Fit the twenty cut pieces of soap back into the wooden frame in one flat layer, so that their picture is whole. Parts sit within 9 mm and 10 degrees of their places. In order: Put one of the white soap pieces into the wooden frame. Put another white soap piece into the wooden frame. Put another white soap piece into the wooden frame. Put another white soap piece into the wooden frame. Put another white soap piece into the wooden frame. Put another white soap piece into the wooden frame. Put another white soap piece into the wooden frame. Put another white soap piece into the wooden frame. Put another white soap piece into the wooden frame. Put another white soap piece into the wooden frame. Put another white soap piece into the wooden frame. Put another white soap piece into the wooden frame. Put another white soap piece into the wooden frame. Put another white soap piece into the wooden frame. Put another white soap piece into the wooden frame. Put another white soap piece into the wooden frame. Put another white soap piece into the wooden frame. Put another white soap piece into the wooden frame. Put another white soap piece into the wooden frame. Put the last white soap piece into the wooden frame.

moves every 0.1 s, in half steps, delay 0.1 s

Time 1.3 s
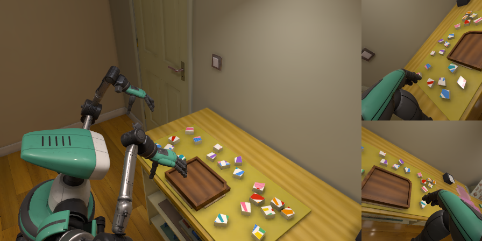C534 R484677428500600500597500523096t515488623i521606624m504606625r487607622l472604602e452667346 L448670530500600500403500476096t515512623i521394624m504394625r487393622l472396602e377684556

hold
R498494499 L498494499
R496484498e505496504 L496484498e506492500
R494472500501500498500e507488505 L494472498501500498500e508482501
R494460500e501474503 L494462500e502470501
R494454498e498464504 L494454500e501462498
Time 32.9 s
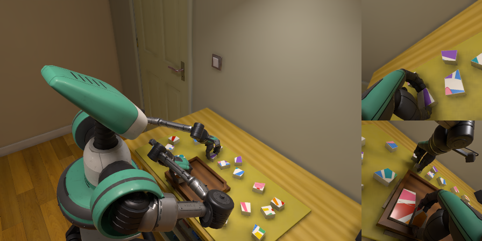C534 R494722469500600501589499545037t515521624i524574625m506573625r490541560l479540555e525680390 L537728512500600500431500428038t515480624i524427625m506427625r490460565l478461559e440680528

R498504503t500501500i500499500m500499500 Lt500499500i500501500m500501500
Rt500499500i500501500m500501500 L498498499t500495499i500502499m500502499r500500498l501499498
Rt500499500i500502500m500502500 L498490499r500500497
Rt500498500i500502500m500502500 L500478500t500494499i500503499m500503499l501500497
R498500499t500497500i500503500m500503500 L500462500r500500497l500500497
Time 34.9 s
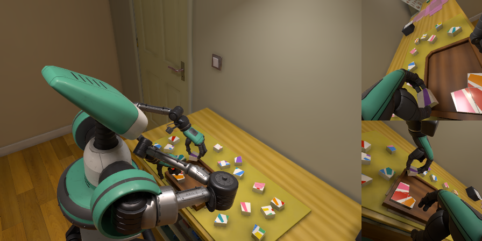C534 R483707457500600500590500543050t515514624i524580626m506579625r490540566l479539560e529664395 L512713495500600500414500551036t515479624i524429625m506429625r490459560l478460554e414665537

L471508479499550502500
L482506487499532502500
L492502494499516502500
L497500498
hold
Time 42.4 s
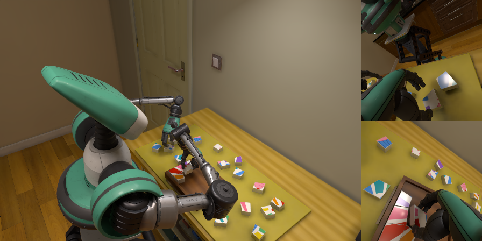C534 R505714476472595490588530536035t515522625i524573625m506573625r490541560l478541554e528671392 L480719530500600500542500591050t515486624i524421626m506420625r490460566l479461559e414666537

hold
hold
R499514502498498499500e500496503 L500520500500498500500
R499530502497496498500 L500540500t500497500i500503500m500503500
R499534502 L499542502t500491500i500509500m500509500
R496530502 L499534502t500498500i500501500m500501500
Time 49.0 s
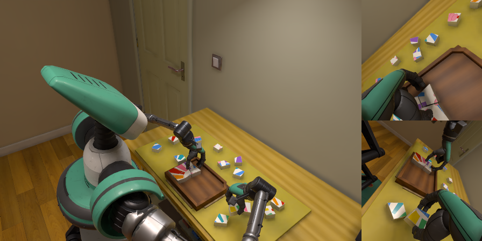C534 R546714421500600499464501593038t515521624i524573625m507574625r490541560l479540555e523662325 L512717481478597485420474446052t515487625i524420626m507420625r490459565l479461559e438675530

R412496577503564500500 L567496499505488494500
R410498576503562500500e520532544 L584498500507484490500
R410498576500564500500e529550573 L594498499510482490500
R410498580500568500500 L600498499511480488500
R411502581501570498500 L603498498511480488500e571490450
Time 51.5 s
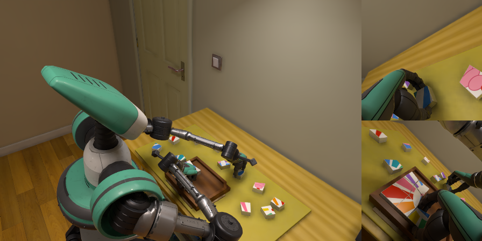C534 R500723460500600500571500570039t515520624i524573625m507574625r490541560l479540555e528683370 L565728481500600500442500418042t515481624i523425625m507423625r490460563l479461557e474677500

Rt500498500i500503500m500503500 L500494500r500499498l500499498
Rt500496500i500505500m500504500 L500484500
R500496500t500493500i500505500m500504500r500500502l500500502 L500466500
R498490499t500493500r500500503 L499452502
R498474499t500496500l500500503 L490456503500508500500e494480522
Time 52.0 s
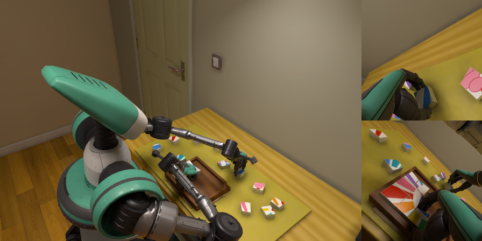C534 R500723460500600500571500570047t515516624i524578625m507579625r490541561l479540555e528683370 L565725481500600500442500418042t515481624i524425626m507423625r491459560l479460555e474676500

R500460500t500500501r500500502 L479468505500518500500
R511464488500496500500i500501500r500500502 L466474510500538500500
R524480470500492500500t500501500r500500502l500500501e512478449 L452474515500558500500
R544490446500484500500e509470405 L444474516498568499500
R560492425500474500500r500499501l500499501e500460367 L441478516498570499500
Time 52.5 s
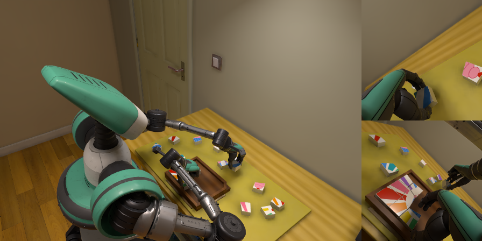C534 R503716457500600500569500572052t515513625i524580625m507580625r490541565l478540558e530679366 L558716483500600500422500437042t515481624i524425626m507423625r491459560l479460555e466673513

R568494413500470500500r500499501e485454351 L438486517500570500500
R572496411500468500500e467448352 L438492517500570500500
R571500413499468502500l501500501e453446364 L439496520499570502500
R570500415500470500500e443446384 L439498520499570502500
R568504416500470500500 L437500519500570500500
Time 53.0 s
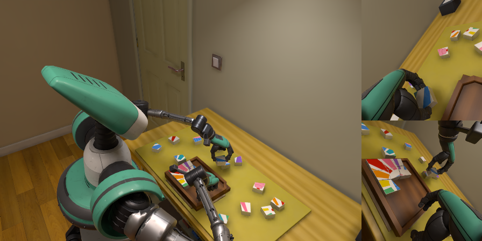C534 R521715435500600500546500589052t515513624i524580625m507580625r490540566l478539559e524667329 L542713488500600500400500497042t515481624i524425626m507423625r491459560l479460555e444670530

R568512421500470500500 L439500520498570499500
R553518437500476500500 L439500520497570500500
R534518460500482500500 L441502519499572502500
R517512480 L441508519499572502500
L444514519499570502500
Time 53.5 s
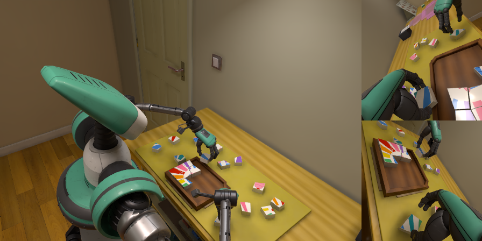C534 R536718417500600500524500597052t515513624i524580625m507580625r490540566l479539560e512658312 L525713493499600501419499559042t515481624i524425626m507423625r491459560l479460555e428667536

L457512515500556500500
L471508509500538500500
L485504504499520502500
L494500501499508502500
R500500500500498500500
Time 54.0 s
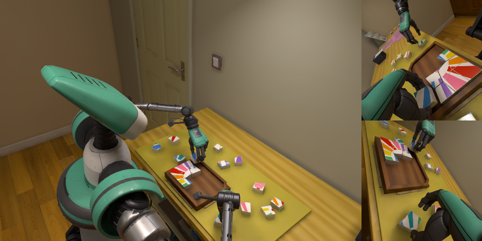C534 R537719416500600500523500597052t515513624i524580625m507580625r490540566l479539560e512658311 L515715496500600501452499587042t515481624i524425626m507423625r491459560l479460555e425668536

hold
Lt501496500
R498500499 L500500500
R498514499 L500512500
R498534499t500501500i500499500m500499500 L502528501500502503500
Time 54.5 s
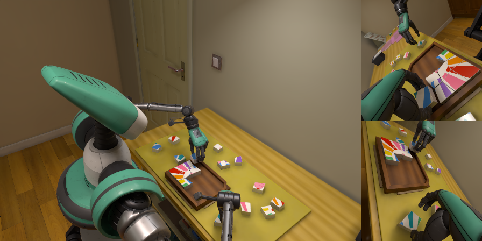C534 R537719416500600500522500597052t515513624i524580625m507580625r490540566l479539560e512658312 L515715496499600500453499588042t516481625i524425626m507423625r491459560l479460555e425668536

R498542499t500507500i500493500m500493500 L500534500e507504498
R498538499t500511500i500489500m500489500 L497530500
R497524500t500504500i500498500m500498500r500500499l500500499 L496520502
R498512499t500504500i499499500m500499500r500500497l500500497 L494512501
R500506500t500506499i499498499m500498499 L497504500t500498500i500501500m500501500
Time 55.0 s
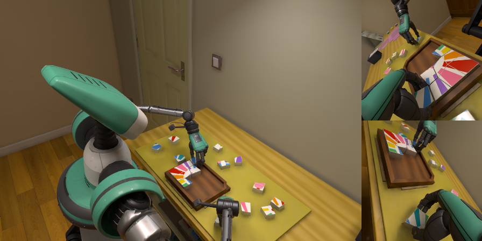C534 R536727416500600500522500597039t515520624i524574626m507573626r490540566l479540560e512660312 L514723496498600501454498589042t516481625i524425626m507423625r491459560l479460555e426669535

Rr500500497 L498502499t500501500i500499500m500499500
Rt500505499r500500497l500500498 L500502500
Ri500497500r500501498l500500498 Lt500502500i500498500m500498500
R500492500r500501498l500501498 Lt500503500i500497500m500497500
R500482500 Lt500505500i500496500m500496500
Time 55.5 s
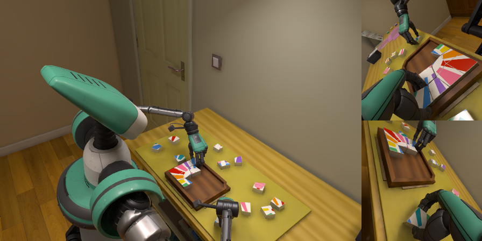C534 R536728416500600500522500597038t515520624i523574625m507573625r490540561l479540556e512661313 L514724496498600501454498589044t516482625i524424626m507422625r491459560l479460555e425669535

R500466500 L500496500t500508500i500494500m500495500r500500502l500500502
R499452502 L500490500m500498500r500500503l500501503
R495454516499504502500 L500474500t500503500l500502503
R493462537497508500500 L500460500t499500500i500500499r499500502l500501503
R486468567495516504500 L501464513500494500500i500501500r499500502
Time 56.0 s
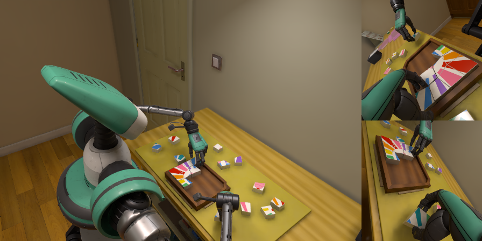C534 R536719418499600500524500597038t515520624i524574626m507573625r490541560l478541555e513659312 L514721496498600501454499589057t516490625i524418626m507418625r491459563l479461557e425669535

R483466594493526507500e570524591 L502478531500484500500t500499500
R480476612491530506500e576526617 L504488552500466500500r500500502
R478490615491530506500e565526631 L507492572498448499500
R475498616492530507500e550524638 L508492580498440499500r500501501
R476498614494532508500e535520639 L507496582500438500500
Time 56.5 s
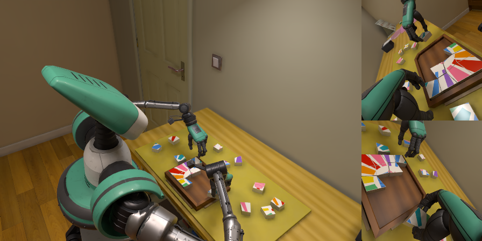C534 R531713442493600493544509589038t515520624i524574626m507573625r490541560l478541555e529665338 L515715507498600500434499575056t515489625i524418626m507418625r490459565l478461559e419665537

R478498615494532508500e520514639 L508498580500438500500
R478500615494530508500e506508638 L508500580501438498500
R478502612494530508500e492504633 L507500582501438498500
R478502608496530509500e482502623 L507500582501438498500
R483502584498524506500e478500595 L508508577501438498500
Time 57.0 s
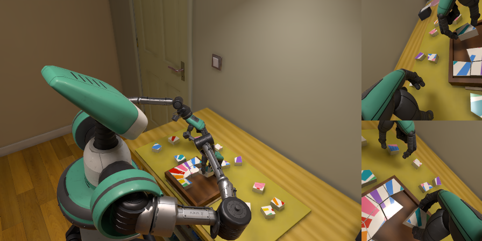C534 R525713473483598490567519572038t515520624i524574626m507573625r490541560l478541555e533668376 L517715529499600499403499525056t515489625i524418626m507418625r490460566l478461559e411661538

R490502555499516504500e483498561 L509520573502438501500
R496500526500510503500 L507518555502450501500
R500500507 L504516532503466500500
R500498500 L501510516503482500500
hold
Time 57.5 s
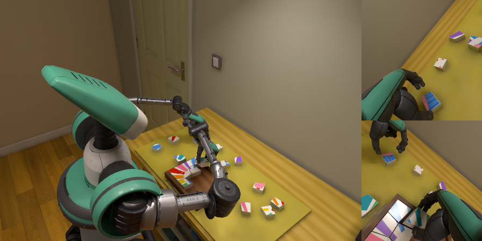C534 R522713487477597491576524561038t515520624i524574626m507573625r490541560l478541555e530668391 L519719546500600500403500477056t515489625i524418626m507418625r490460566l478461559e411662538

hold
L500500500500500500500
hold
R500510500501500498500
R500526500503502500500
R499534502
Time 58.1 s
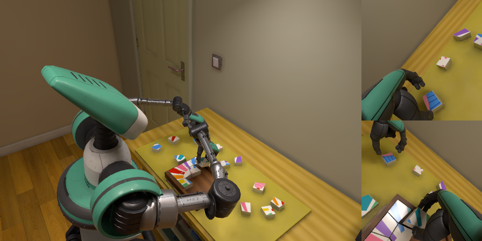C534 R522714487478597491576523561038t515520624i524574626m507573625r490541560l478541555e530668391 L519719547500600500403500474056t515489625i524418626m507418625r490460566l478461559e411662538

R496530502
R494522501 L500514497
R497510500t501504500m499498500r500501499 L500534500i500501500m499501501
R499504502t500502500i500499500m500499500 L500542500t500494500i500507500m499507501
Rt500499500i500501500m500501500r500499500 L500536500t500489500i500511500m500512500
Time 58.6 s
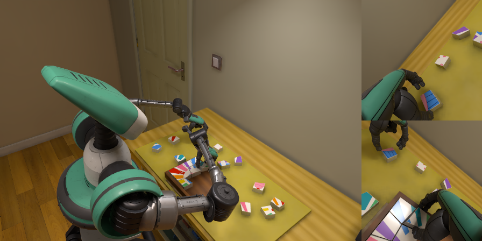C534 R521721487477597492576522561038t515520624i524574626m507573625r490541560l478541555e529672390 L519723547500600500403500474056t515489625i524419626m507418625r490460566l478461559e412663538

R500502500r500499501 L501524498t500489500i500505500m500506500
Rt500498500i500502500m500502500 L500512500t500496500i500505500m500506500
Rt500498500i500503500m500503500 Lt500498499i500502499m500502499
Rt500496500i500504500m500504500 L500502500t500496499i500504499m500503499r500500498l501499498
R500496500t500495500i500504500m500506500r500500502l500500502 Lr500500497
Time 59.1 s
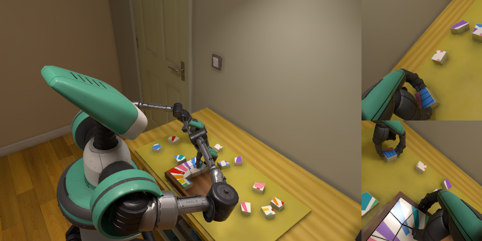C534 R521721487477597493576522561042t515518624i524576626m507575625r490540561l478541555e528672391 L519728547500600500403500474041t515483625i524427626m506426626r490460566l478461559e412665537

R500488500i500504500m500506500 Li500502500l501500497
R500474500i500502500r500499503 L498494499r500500497l500500498
R500462500m499500500r500500502l500500502 L498484499
R516468492501506498500t500498500i500501500m499500500r500500502 L500466500
R536486481500514497500r500500502 L500452500t501495499r500499498l500499498
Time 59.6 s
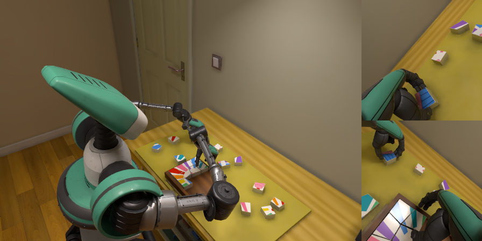C534 R521717487478597493576522561052t515514624i524581626m506582625r491540564l478541557e529670391 L519727547500600500403500474041t515483624i524427626m506426625r490460562l479460556e412664537

R562496469501530496500l501499502 L500454483499506502500
R585498458501544491500m501500500e512492469 L497468460498514503500
R596500453501552488500e511490471 L495472432499524504500
R599500453499554487500e508492479 L493470408497536508500
R597498452498554489500e505492486 L490472394497544510500
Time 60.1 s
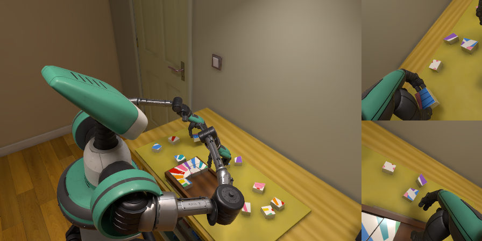C534 R540715479482598500593517534054t515512624i524581626m506581625r491540566l479540559e532668384 L519717539498600500401498484041t516482624i524427626m506426625r490459560l478459554e411662538

R596498453498552489500e503492492 L490480391497546510500
R597498455495552489500e502492501 L491488390499546509500
R597500455495554489500e501492513 L491496387499546509500e537506497
R593506457493554490500 L491500387499544512500e547508497
R589514459493552490500 L492498388500544510500e554510494
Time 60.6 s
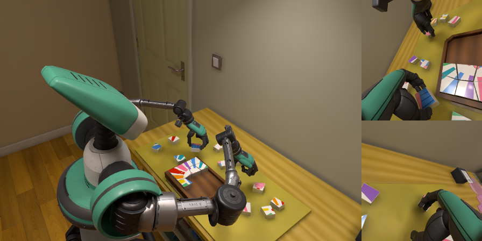C534 R567715467493600504598507484054t515512624i524581626m507581625r491540566l479539559e533666383 L516713509489599501404489526041t516482624i524427626m506426625r490459560l478459554e417662538

R568518468494542491500 L491500387501546508500
R542516479496528495500 L491500387503546510500
R520512490497514498500 L490500389503544510500
L489504393503544510500
R500500500 L492506415503536507500
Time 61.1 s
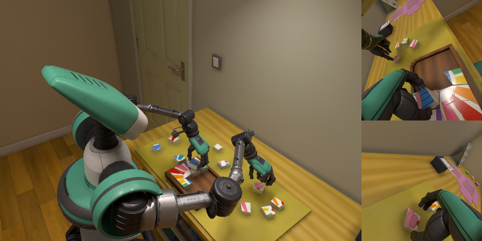C534 R583719459499600500588501452054t515512624i524581626m507581625r491540566l479539559e530666390 L513713479482598510425480563041t516482624i524427626m506426625r490459560l478459554e434666535

L496504445502524504500
L497500473502512501500
hold
hold
hold
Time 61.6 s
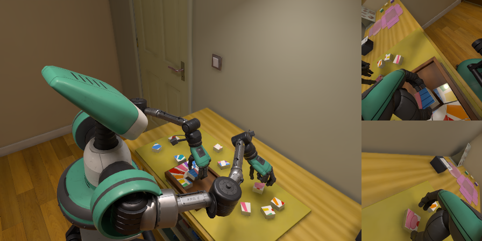C534 R583719459500600500588500452054t515512624i524581626m507581625r491540566l479539559e530666391 L512714466481597516440476576041t516482624i524427626m506426625r490459560l478459554e444669530

L500516497497500500500
L500530497496502499500
L498534499498502499500
R500502500 L494528501e492506501
R500518500500502500500 L493518500e493498502
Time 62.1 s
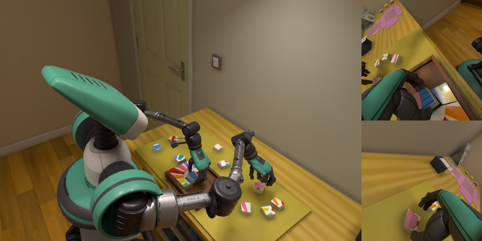C534 R583719459500600500588500453054t515512624i524581626m507581625r491540566l479539559e530666391 L512719465481597514440477577041t516482624i524427626m506426625r490459560l478459554e443671530

R498536499t500503500i500497500m500497500 L494510498t500497500
R497542500t500509500i500492500m500492500 Lt500499500i500501500m500501500
R500536500t500502500i500499500m500498500 L500502500t500501500i500499500m500499500
R500520500t501505500i500498500m500498500r499501499l500500499 L499500502t500501500i500498500m500498500
R500508500t501505500i500498500m500499500r500500497l500500497 L496500502t500502500i500497500m500498500
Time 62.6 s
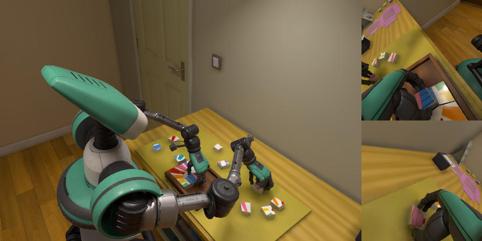C534 R583727459499600500588500452044t515517624i524576626m507576625r491540566l479539559e529669392 L511722465481597514440477577042t515483624i524427626m506426626r490459560l478459554e442671530

Rm500497500r500500497 L494498505t500502500i500497500m500497500
Rt500499500m500498500r500500502l500499501 L493498507t500506500i500493500m500493500r500500502l500500502
Rt500501500r500500503 L490498507t500504500r500501504
R500498500t500505499i500497499m500498499r500501501l500500501 L490498507r500501505l500500503
R500490500r500500497l500501498 L494498505r500501503
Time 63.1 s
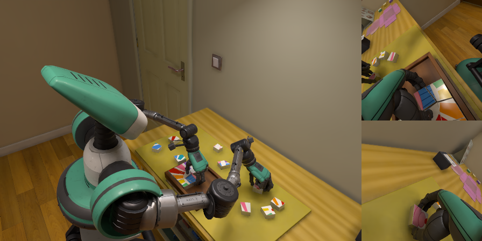C534 R583728459500600500588500452042t515518624i524575626m507575625r490540565l479539559e529670392 L509722467481597514440477577054t515488624i524420626m506419626r490459562l478459555e440670531

R500478500t500506499l501500497 L496498502r500500502l500500502
R500462500r500500497l501500497 L500496500
R497452500501498498500r500501498l500501498 L501490498
R487460501500490497500r500501498 L501472498r500500501
R475476504500476497500 L500460500500502500500i500499500l501501502
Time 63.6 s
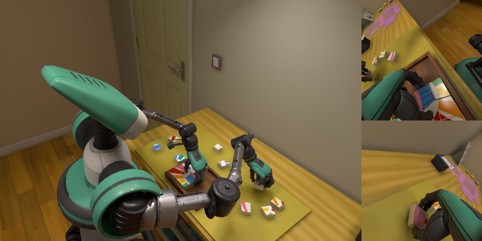C534 R583721459500600500588500452040t515520624i524575625m507576625r490540562l479540555e530667391 L509721467481597514440477577056t515489624i524418626m506417626r490460565l478460558e439670532

R461480506500456497500e519492447 L495470511498510499500
R449478510499438494500e521490431 L490488525498524496500l501501501
R441480509500430493500e517492426 L485498538496544495500
R439482510502430494500e510494428 L481498550494558495500
R439486510504430495500e507496433 L480496557494566495500
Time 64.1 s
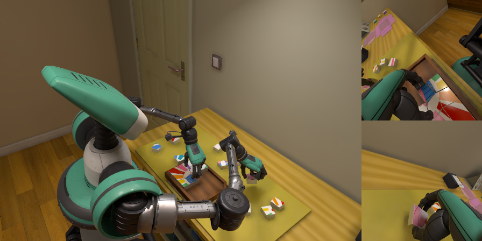C534 R572715461505600501600495495040t515520624i524575625m507576625r490541561l478540555e534666376 L507715472487598516455480587057t515489624i524417626m506417626r490460566l479461559e436668534

R439492510504430495500e503496435 L479498559494568495500
R440496508505430496500e500498438 L480500557492568497500
R441496509505430496500e498498442 L480500557491568499500
R441500509507430498500e496498448 L480500557492570501500
R440500511507430497500e494494454 L482500559492570501500
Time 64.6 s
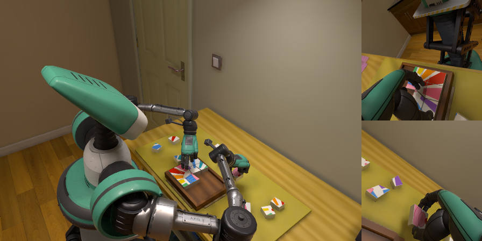C534 R555713464507599509582489557040t515520624i524575625m507576625r490541561l478540555e535665359 L502715488499599512515488598057t515489624i524417626m506417626r490460566l479461559e432667535

R440500511508430499500e494492461 L483504557492568501500
R441500509507430500500 L482508556493568503500
R443500510507430500500t502505500i499497500m499497500r499501499l500500499 L483514554495568504500
R445500512509430501500 L486518549496566505500e525486496
R445500512508430503500 L491516536496550505500e523474499
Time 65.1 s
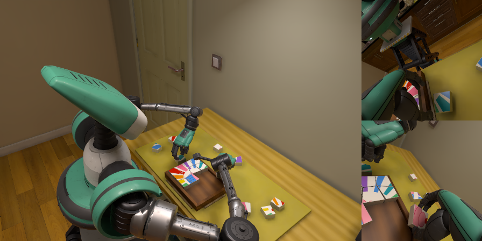C534 R539713467500598517530483594040t515520624i524575625m507576625r490541560l478540555e534662350 L497716503502600502571497570057t515489624i524417626m506417626r490460566l479461559e436667534

R446500513508430503500 L495510521499532504500e517476500
R446502513508430506500 L496506509500516503500e507486500
R451502514508434506500t499505499m500499500
R462498512506448505500
R475498507502466504500
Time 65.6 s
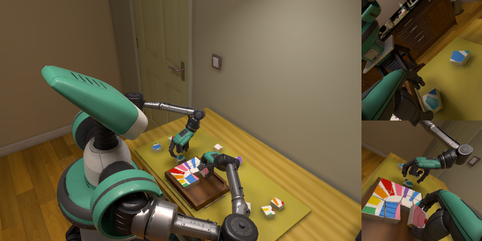C534 R523713470485597520468476592040t516520625i523575625m506575625r490542560l478540554e534665355 L495719508500600500587500549057t515489624i524417626m506417626r490460566l479461559e439662534

R488498503500484503500
hold
hold
hold
R503510500501498498500
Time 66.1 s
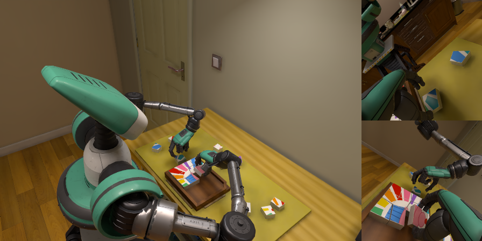C534 R520713470480596518454475585040t515520624i523575625m506575626r490542560l478540554e534668359 L495719508500600500587500549057t515489624i524417626m506417626r490460566l479461559e439662534

R503522500501498496500
R503526500
R500524500
R497520500
R496518499
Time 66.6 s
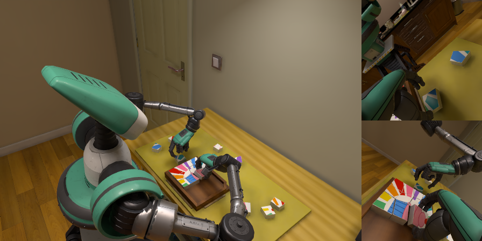C534 R520719471482597518453475585040t515520624i523575625m506575626r490542560l478540554e533671360 L495719508500600500587500549057t515489624i524417626m506417626r490460566l479461559e439662534

R494512498
R492506497 L500502500
L501520498e504502498
R497500498t499504499i500498500 L501538498t500497500i500503500m500503500e507498498
R500500497t500501500i500499500m500499500 L503540500t500491500i500508500m500509500e507500498
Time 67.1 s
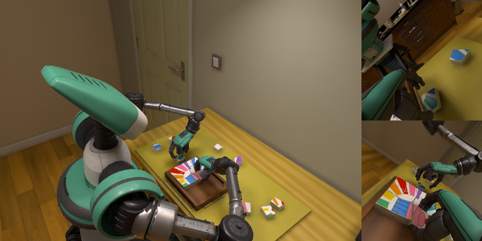C534 R519721470482597518453475585040t515520624i523575625m506575626r490542560l478540554e533672359 L495722508499600500587501549056t515489624i524417626m506418626r490460566l479461559e440663533

R498502499t500499500i500501500m500501500 L502534501t500498500i500501500m500501500
Rt500499500m500502500 L500520500t500494499i499502499m500503499r500499498l500500499
R498498503t500498500i500502500m500503500 L498508499t500495499i499502499m500502499r500500497l500500497
R494498505t500497500i500503500m500503500 L498502499t500494500r500500497
R490498507t500493500i500506500m500506500r500500501l500500501 Lr500500497
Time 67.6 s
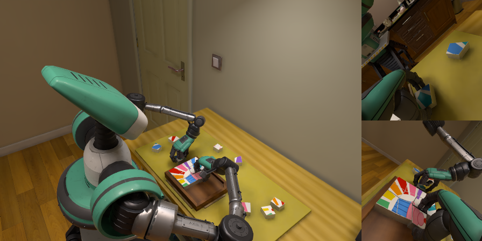C534 R518721470482597518453475585044t515518624i523577626m506577626r490542560l478540554e533672359 L495728508500600500587500549044t515482624i523423625m506423625r490460564l479461558e441664533

R489498509i500504500m500504500r500500502l501499502 L500500500m500503500r500500497l500499498
R490498510t500496500r500500503l501499504 L500498500r500499498
R493498507r500500503l501499503 L500490500i500502500r500499498l500499498
Rl500499502 L500480500t500496499m500503499
R500496500r500500502l500500502 L500464500
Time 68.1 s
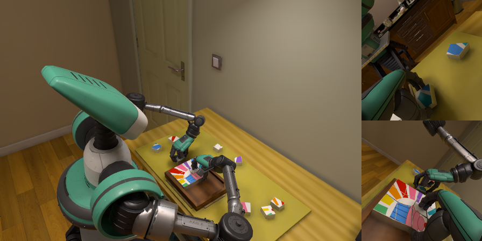C534 R516721472482597518453475585055t515511624i523581626m506582626r490541563l479539558e533672361 L495727508500600500587500549043t515482624i523423625m506423625r490459561l478459555e441663533

R501490498 L500452497
R501474498 L500456493500490500500
R503460500t500503500i500497500m500497500r500499502e507476500 L501470488500474500500
R516470512497502498500i500499500m500498500r500499501 L504472481500454500500
R534490527495504496500t501506500i500498500m500497500r500499498l501500498 L507468473500436500500
